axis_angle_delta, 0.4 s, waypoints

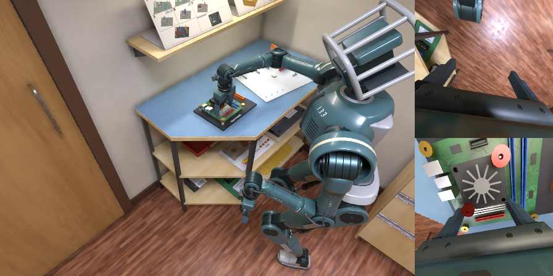R 512 -169 855, 0 0 -100, -44 -90 0, 87. L 290 229 670, 0 0 -100, 0 100 0, 110. Base. Camera 274 792 1697, 22 -65 -73, -95 -31 -2

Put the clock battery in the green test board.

right position: -0.3 -0.4 1.9; rotation: 0.08 0.56 -0.83 0.3
left position: 0.0 0.0 0.0
base: 0.0 0.0 0.0
